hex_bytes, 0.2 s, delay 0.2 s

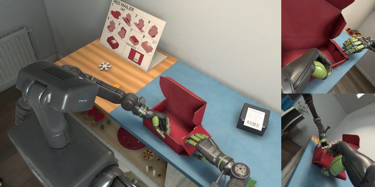R 213 965 617, -40 73 55, -51 -68 53, 51, tips 15 13 124, 21 80 125, 4 80 125, -12 80 122, -27 83 109. L 113 984 700, 35 52 -78, -88 -10 -46, 0, tips 18 -34 124, 21 -47 124, 4 -46 124, -12 -45 120, -27 -49 109. Base. Camera 1893, 0 72 70, 100 0 0

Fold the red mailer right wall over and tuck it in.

80186F85E7EC8037FB771800800800800800800800800800800800800800800800800800800800800800FF9800800800800800800800800800800800800800800800800800800
